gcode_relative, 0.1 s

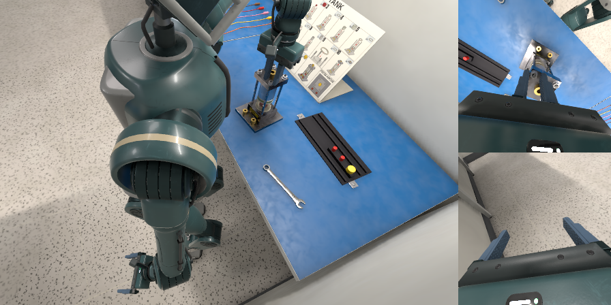R -183 -311 478, -82 -1 -57, -1 100 0, 110. L 289 148 1100, 0 0 -100, -76 65 0, 22. Base. Camera 134 -428 1568, 6 55 -84, 100 2 9

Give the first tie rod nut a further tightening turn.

T2 G91 G1 X0.0 Y0.5 Z-1.1 A-0.4 B-0.3 C-0.3 S22.1
